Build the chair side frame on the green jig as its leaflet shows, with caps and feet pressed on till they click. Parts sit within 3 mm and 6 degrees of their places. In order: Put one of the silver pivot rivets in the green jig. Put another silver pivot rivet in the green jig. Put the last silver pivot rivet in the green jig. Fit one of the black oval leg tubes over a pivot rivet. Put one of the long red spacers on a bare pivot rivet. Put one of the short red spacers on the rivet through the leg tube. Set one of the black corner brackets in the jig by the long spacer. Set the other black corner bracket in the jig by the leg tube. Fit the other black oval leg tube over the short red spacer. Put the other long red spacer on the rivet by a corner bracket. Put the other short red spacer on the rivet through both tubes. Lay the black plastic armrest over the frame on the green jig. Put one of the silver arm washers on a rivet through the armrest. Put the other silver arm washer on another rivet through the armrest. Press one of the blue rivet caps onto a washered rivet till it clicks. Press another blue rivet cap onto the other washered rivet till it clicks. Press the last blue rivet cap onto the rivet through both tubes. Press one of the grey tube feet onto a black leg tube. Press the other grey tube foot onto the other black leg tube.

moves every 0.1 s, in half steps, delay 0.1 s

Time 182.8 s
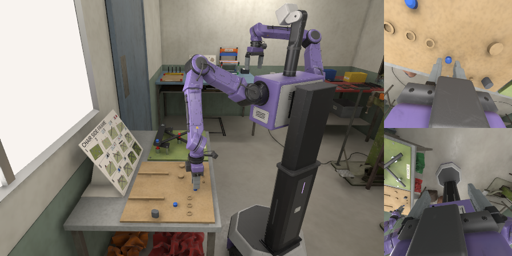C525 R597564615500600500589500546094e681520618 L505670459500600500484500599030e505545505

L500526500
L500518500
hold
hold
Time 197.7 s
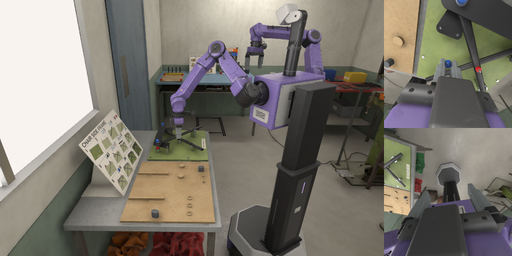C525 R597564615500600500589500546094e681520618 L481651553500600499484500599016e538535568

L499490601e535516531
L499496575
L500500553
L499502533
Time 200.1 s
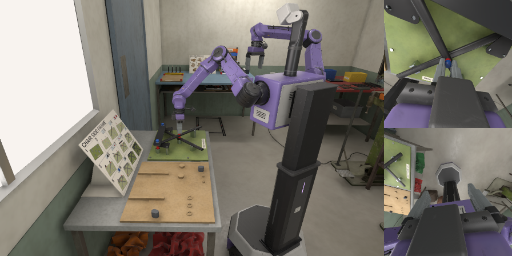C525 R598564614500600500589500546094e681520618 L482656572499600500484500599016e540541573

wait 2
L500510500
L500500498500500498513
L500498498
hold
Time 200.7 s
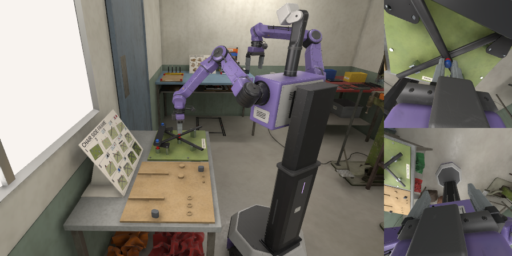C525 R598565614500600500589500546094e681520618 L482657572500600500484500599029e540541573

L502492500
L504492499
L504484499500496498500
L503472493501492494500e510488497
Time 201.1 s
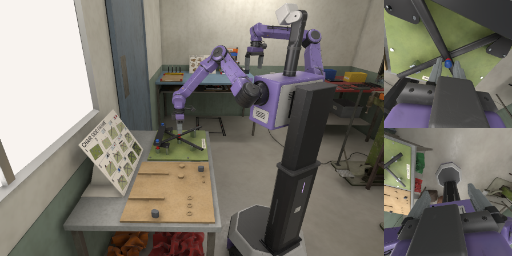C525 R598564614500600500589500546094e681520618 L482655572499600500484500599029e541540573

L514464472502480488500
L526464446505470481512
L537476422507460477500
L543490409509456476500
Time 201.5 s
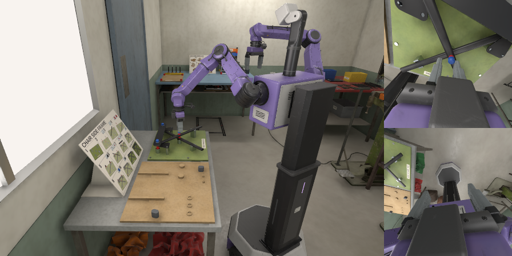C525 R597564615500600500589500546094e681520618 L484650567506600502473500596041e540536569

L544504404511456476500e452478449
L544514404511456476500
L545518406513456476500
L543518407513456476500
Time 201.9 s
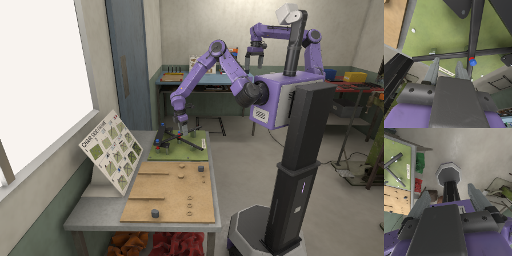C525 R597564614500600500589500546094e681520618 L491651552517598510451499587041e532532561

L543518409515456478500
L543518407517456479500e434504421
L541520409519454481500
L541520407519454481500
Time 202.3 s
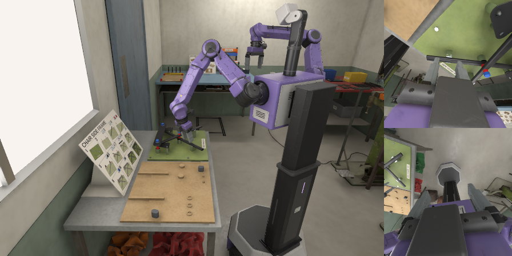C525 R597564614500600500589500546094e681520618 L498653538525594524431500573041e521532548

L539518409520456483500
L539518409520456485500
L539518409522456487500e446530397
L537518410522456487500
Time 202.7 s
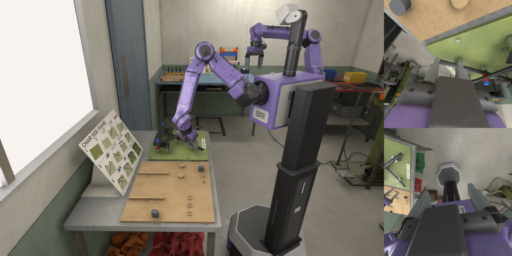C525 R597564615500600500589500546094e681520618 L504656523525588541415500553041e512535532

L537518408523456489500
L535520410523456491500
L534520416523458493500
L529520425519464495500
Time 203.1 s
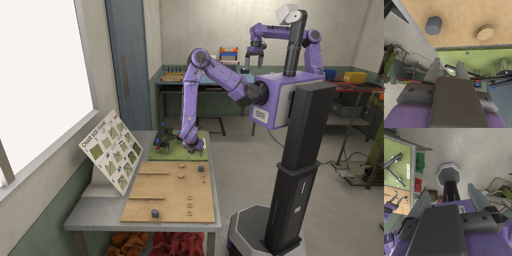C525 R597564615500600500589500546094e681520618 L509659509519580557405500531041e506542514

L522518442516472496500
L516516459512480496500
L509512476508486497500
L506510487504492499500
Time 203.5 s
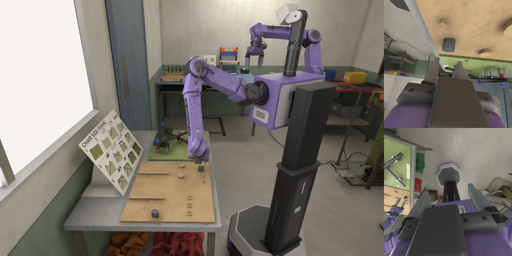C525 R597564614500600500589500546094e681520618 L513662500511574566401500516041e503549504

hold
hold
hold
hold
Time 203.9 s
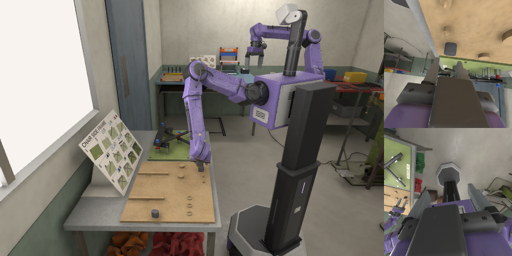C525 R597564614500600500589500546094e681520618 L513663499509573568401500514041e503550503

hold
L498508502500492500500
L499518504500484500500
L499532506500482500500
L499538504500486500500
L500540502500492500500
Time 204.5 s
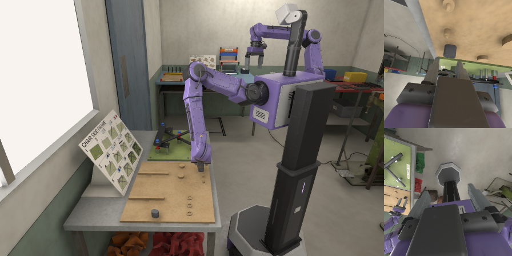C525 R597564614500600500589500546094e681520618 L513666499504573568400500507041e503552500

L500534502
L500526502
L500516500
hold
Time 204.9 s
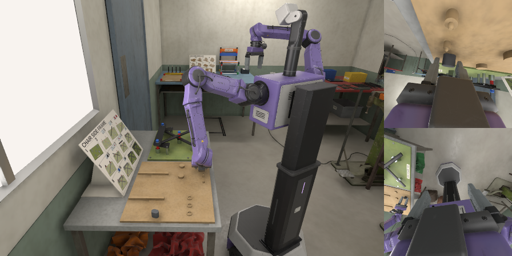C525 R597564614500600500589500546094e681520618 L513671500503573568400500504041e502556498

L500504500
hold
L500500500500500500460
L500500500500500500460
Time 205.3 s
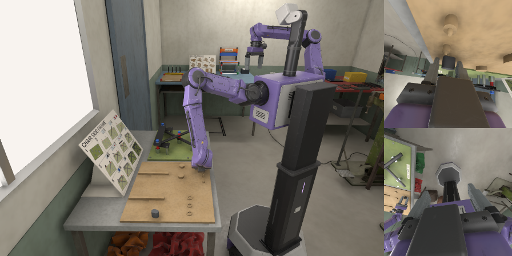C525 R597564614500600500589500546094e681520618 L513672500503573568400500504041e502556497

L500500500500500500470
hold
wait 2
Le505494491
Le510490482
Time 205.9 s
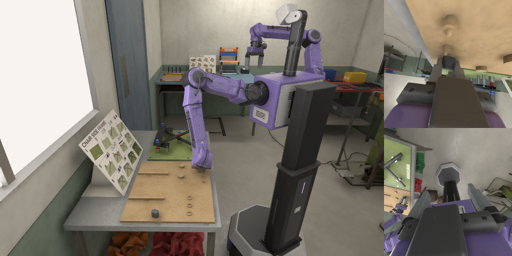C525 R597564614500600500589500546094e681520618 L513672500503573568400500504028e502556497

L498494502498500500500
L495486505494502501500e514468496
L481480519486508504500e515450518
L465480536475514510500
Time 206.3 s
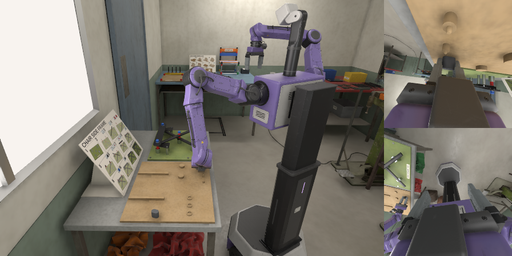C525 R597564614500600500589500546094e681520618 L512671500503574567400500505028e504552496

L451480552468520513500
L446482559462524516500
L443482563460526518500
L443480567461528522500
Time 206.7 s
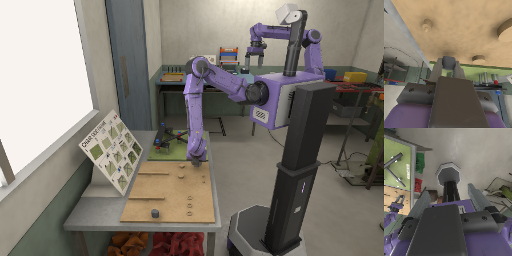C525 R597564614500600500589500546094e681520618 L505668508504585553401494516028e507541507

L444478571463528524500
L443476577465526525500
L446474585468526527500
L449472593468526529500e544456580
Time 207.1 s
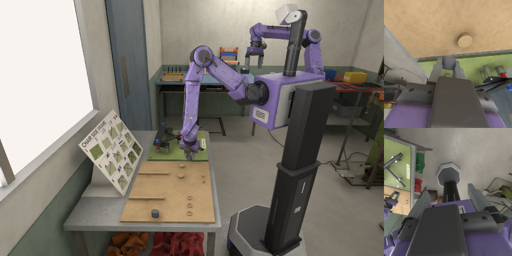C525 R597564614500600500589500546094e681520618 L496665519499594535406487532028e513532520

L457472591470528529500e547462582
L465472588470530527500e547468582
L472474583469530525500
L480474580469532523500
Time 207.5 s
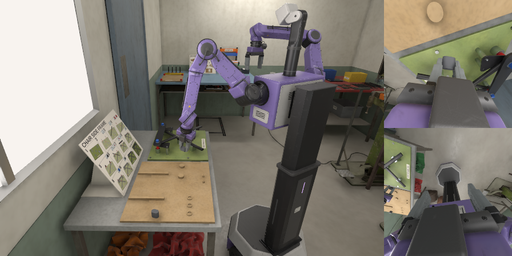C525 R597564615500600500589500546094e681520618 L489661533488597519415480549028e520526533

L485476577469532523500
L491476576469532525500
L493476578469530525500
L500474579469530525500
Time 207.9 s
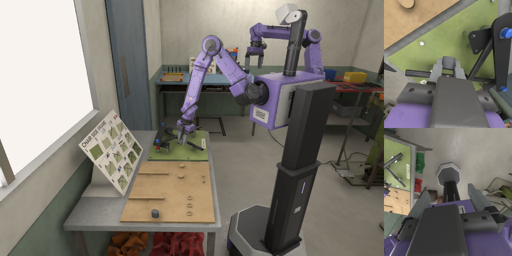C525 R597564614500600500589500546094e681520618 L486657545478597505428480566028e529524545

L504474582470530527500e577500582
L513474587470530527500e580502575
L523474598470528529500e576504565
L535472612472526528500e572504552
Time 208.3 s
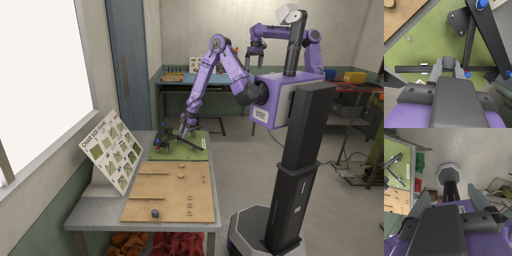C525 R597564614500600500589500546094e681520618 L487653558464593494442483580028e540524557

L548472620472524528500e570508548
L559472623474520526500e570512548
L571476621474514526500e568520550
L580482617475508524500
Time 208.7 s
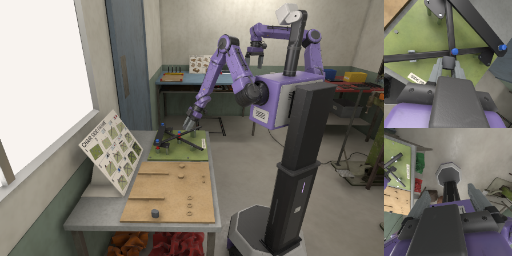C525 R597564614500600500589500546094e681520618 L494648577449584485455488589028e551526565

L588490612477498522500e533540548
L591496610477490520500e507550547
L590504604480480515500e486566553
L587514596482470513500e481582560
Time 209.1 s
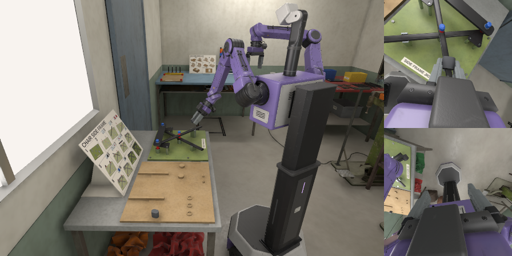C525 R598564615500600500589500546094e681520618 L507647595439575474456494590028e555533573

L577524584485460508500e483594561
L563532569489454506500e486600557
L546534552492458503500e484590545
L527536532496470501500e480574531
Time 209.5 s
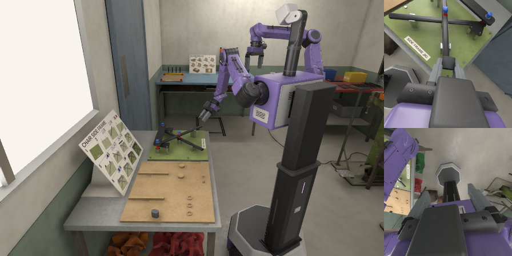C525 R597564615500600500589500546094e681520618 L519650608443569456438499579028e553548582

L513530516498482500500
L503522506
L500512502
L500506500
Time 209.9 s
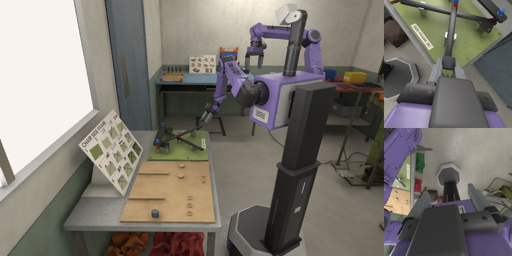C525 R597564614500600500589500546094e681520618 L522655611448568449430500572028e551554584

hold
hold
hold
hold
hold
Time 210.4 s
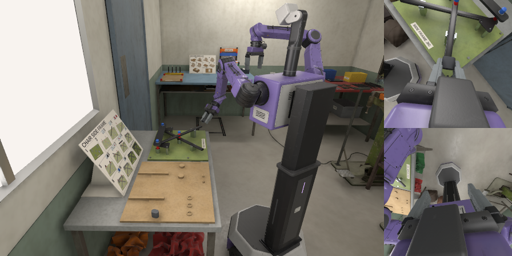C525 R597564614500600500589500546094e681520618 L522655611448568449430500572028e551554584

L500500500
L500504500
L500510500
L500514498
L500516498
L500516498
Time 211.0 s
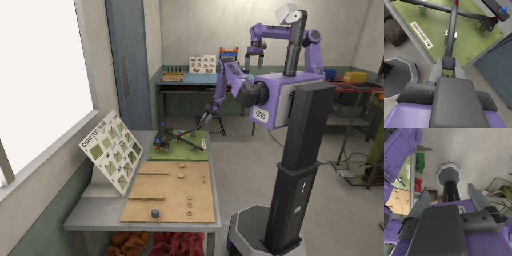C525 R597564615500600500589500546094e681520618 L522657611448568449430500572028e550556585

L500514498
L498514498
L498514498
L500516498
